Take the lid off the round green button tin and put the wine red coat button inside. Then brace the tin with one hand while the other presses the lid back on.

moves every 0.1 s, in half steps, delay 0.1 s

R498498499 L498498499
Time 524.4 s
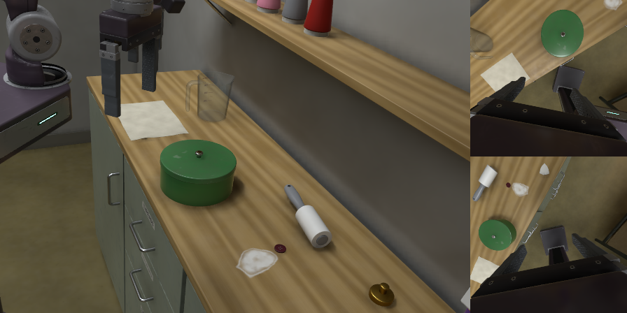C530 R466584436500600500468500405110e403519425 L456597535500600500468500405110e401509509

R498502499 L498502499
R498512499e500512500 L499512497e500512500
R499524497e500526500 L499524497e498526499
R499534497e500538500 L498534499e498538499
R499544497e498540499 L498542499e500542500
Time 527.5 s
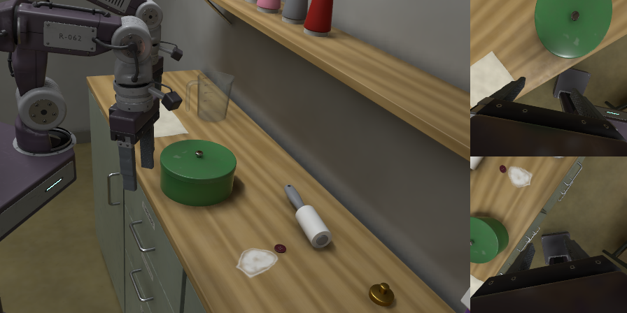C530 R469627445507600501478503402068e403561428 L456639535500600500468500405110e401552509

R530506588504468478500
R530506588504466478500
R530506588506466479500
R531506591506468479500
R529506590506468479500
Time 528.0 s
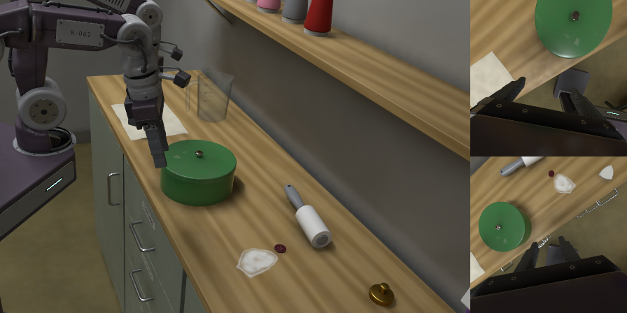C530 R477629469524597509510507401050e404563436 L456639535500600500468500405110e401552509

R529504590504468478500
R529504590505466476500
R529506590507466477500
R531508591506468479500
R532522592506468479500
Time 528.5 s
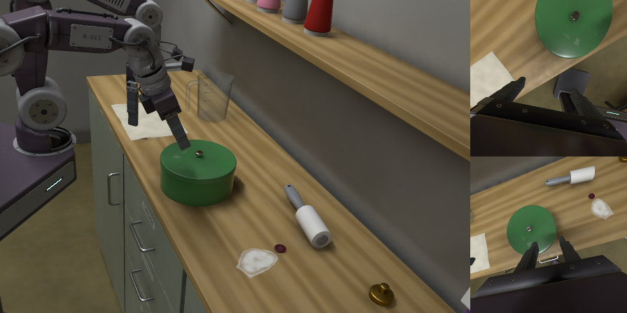C530 R485631494538590522540505409050e406568444 L456639535500600500468500405110e401552509

R533536590505470480500
R529546568504478484500
R523548543503486490500
R514538521503494495500
R507526508
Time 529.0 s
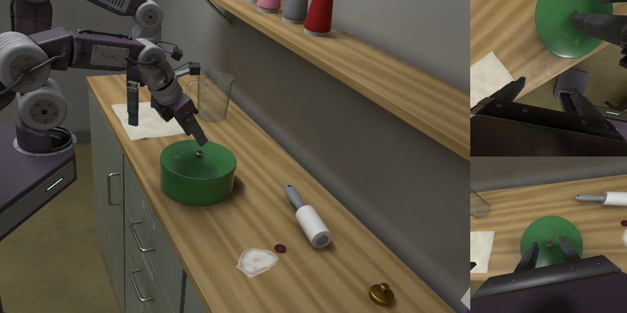C530 R493641514544584533560500420050e413579453 L456639535500600500468500405110e401552508

R504514502
R501506498
R501502498
hold
hold
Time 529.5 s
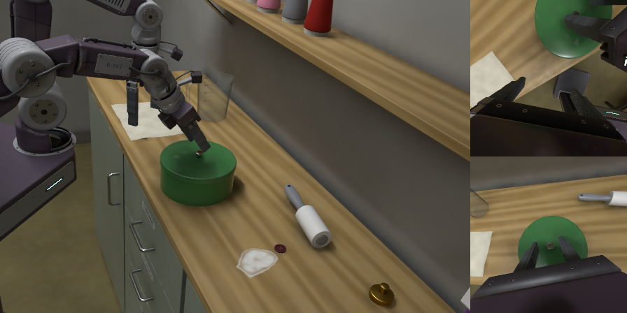C530 R494645516544583534561500421050e414581454 L456639535500600500468500405110e401552508

hold
hold
hold
R496496496
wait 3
R502514501
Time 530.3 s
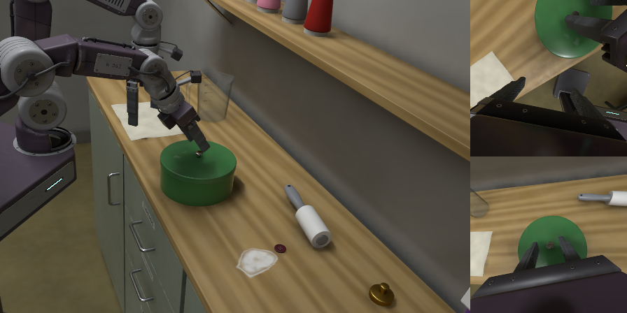C530 R494645515544583534561500421050e414580454 L456639535500600500468500405110e401552509

R505526503
R507530504
R505526503
R504518502
R500508500
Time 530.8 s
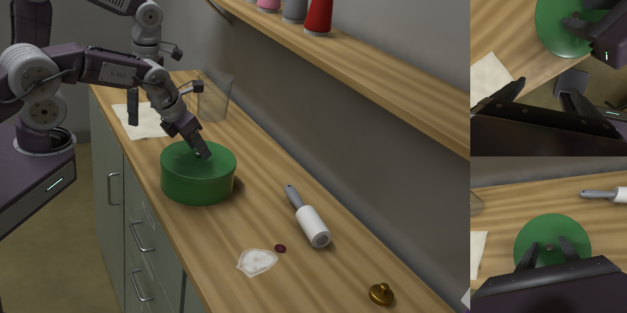C530 R496652516544583534561500421050e416583455 L456639535500600500468500405110e401552509

R499502497
R499500497
hold
R498498499
R498498499501498498460
R498498499501498498460
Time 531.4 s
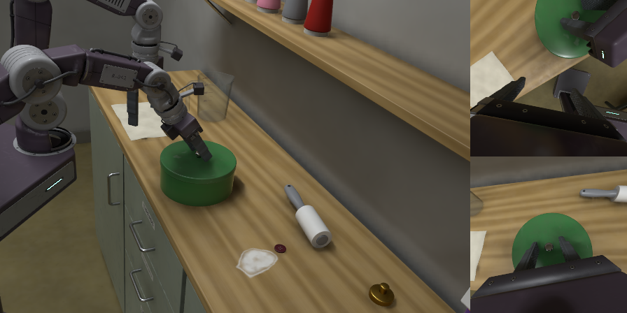C530 R496653516544583534561500420050e416584455 L456639535500600500468500405110e401552508

R499498497500500500460
R499498497500500500460
hold
hold
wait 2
R498492499 L498498499500500500460
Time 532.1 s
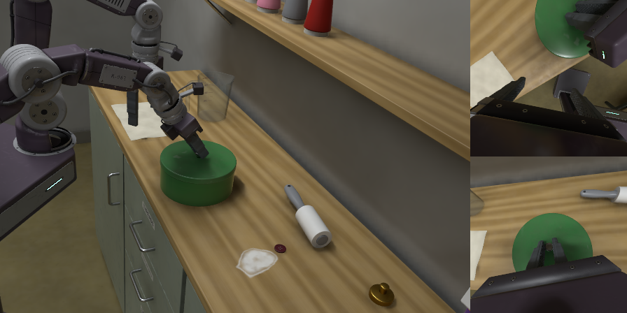C530 R496653517545583534561500421020e416584455 L456639535500600500468500405110e401552509

R498484499 L498498499500500500460
R498470499 L499498497500500500460
R497464496 L497498496500500500475
R493454487
R487450473 L498500499
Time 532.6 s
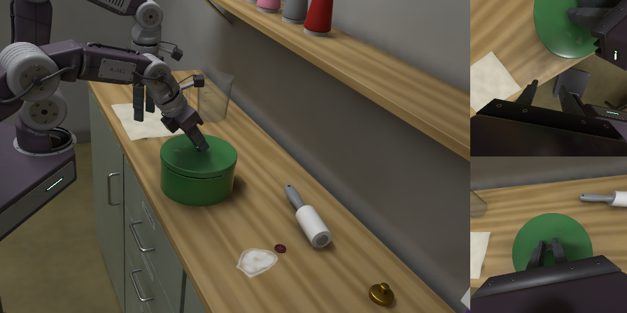C530 R496647516545583534561500421020e415583455 L456639535500600500468500405052e401552509

R473464442
R460484413 L501498494501500498500
R455494397 L520500478500500496500
R453498396 L542504461499500493500
R455500397 L565508441496500489500
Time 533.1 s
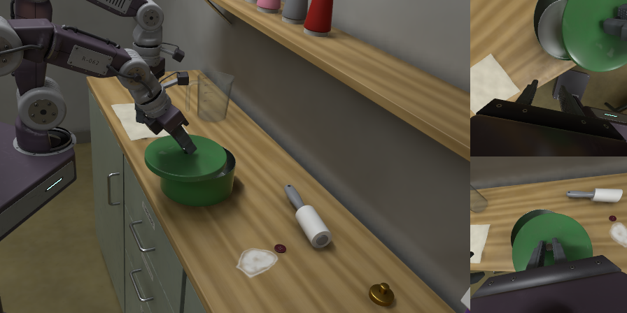C530 R487640497545582535561500421020e406567443 L459640532502600500468500405052e401552509

R457502398 L578508429496500487500
R457502398 L585508424496500487500
R456500400 L587510420494500486500
R462500414 L587510420495500484500
R469500431 L586508422495500484500
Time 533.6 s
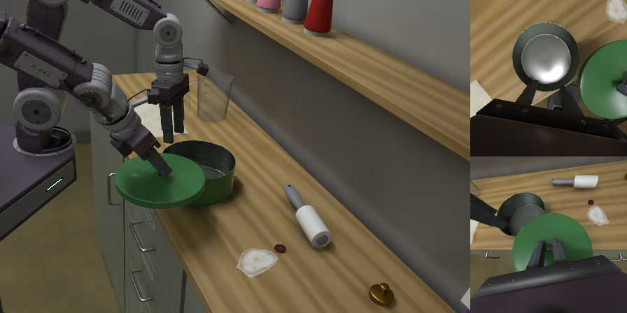C530 R476640471545582535561500421020e393557428 L480643513512599496468500405052e411553509

R479500452 L586508422493500483500
R486500471 L586508422493500483500
R492502485 L586508422495500484500
L586508422495500484500
L586508422493500483500
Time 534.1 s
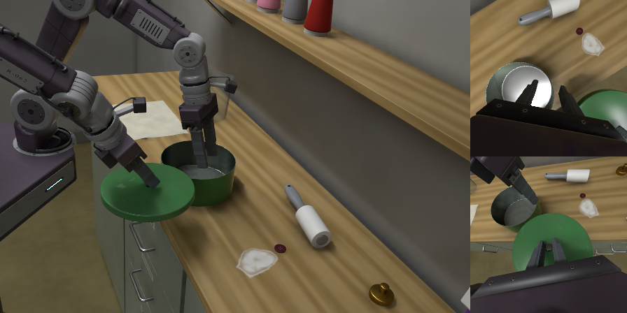C530 R472641461545583534561500421020e387554424 L503646493524597493468501405052e426557505

L588508423493500483500
L586508422495500484500
L586508422495500484500
L585516424495500484500
R496496498502500501500 L582528429494500486500
